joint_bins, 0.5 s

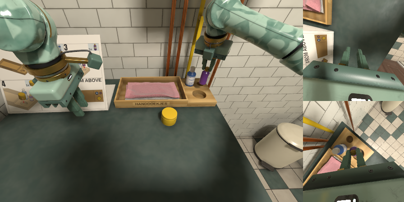R joints 112 50 -79 86 120 -131 -49, 629 -372 150, 20 -26 -94, -78 -63 1, 17. L joints 143 30 -113 108 140 -88 173, 509 108 154, 11 -4 -99, -97 23 -11, 22. Torso joints 170. Base. Camera 227 -21 405, 70 -19 -69, -26 -97 0

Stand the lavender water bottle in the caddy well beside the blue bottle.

113 109 134 76 95 148 107 27 127 128 128 128 127 129 128 51 130 128 128 128
